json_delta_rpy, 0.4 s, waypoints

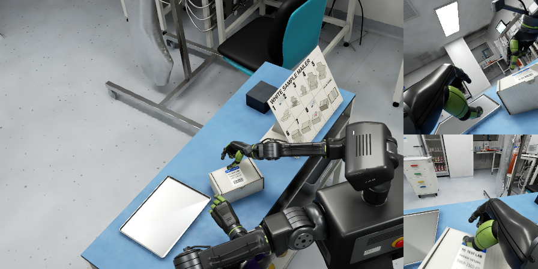R 563 285 121, 4 66 -75, 98 14 17, 19, tips 11 22 125, 15 69 125, 7 43 75, -10 41 66, -21 39 59. L 366 371 128, 78 13 -61, -58 -21 -79, 40, tips 15 -9 124, 15 -84 125, 7 -44 74, -10 -40 66, -21 -39 59. Base. Camera -613 558 1593, 67 -11 -73, -27 -96 -11

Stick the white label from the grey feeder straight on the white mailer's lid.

{"right": {"position": {"x": -0.2, "y": 0.7, "z": 1.8}, "rotation": {"roll": -0.1, "pitch": 0.1, "yaw": 0.1}, "grip": 0.21, "thumb": {"thumb_x": 4.3, "thumb_y": -1.6, "thumb_z": -0.4}, "index": {"index_x": -0.1, "index_y": 3.4, "index_z": 0.0}, "middle": {"middle_x": 0.0, "middle_y": 0.0, "middle_z": 0.1}, "ring": {"ring_x": 0.0, "ring_y": 0.0, "ring_z": 0.1}, "little": {"little_x": 0.5, "little_y": 0.0, "little_z": -0.4}}, "left": {"position": {"x": -0.1, "y": 0.7, "z": -0.4}, "thumb": {"thumb_x": -0.1, "thumb_y": 0.1, "thumb_z": 0.1}, "index": {"index_x": 0.0, "index_y": -0.1, "index_z": 0.0}, "middle": {"middle_x": 0.0, "middle_y": 0.0, "middle_z": 0.1}, "ring": {"ring_x": 0.0, "ring_y": 0.0, "ring_z": 0.2}, "little": {"little_x": 0.2, "little_y": 0.0, "little_z": 0.0}}, "base": {"forward": 0.0, "left": -0.1, "turn_left": 0.0}}
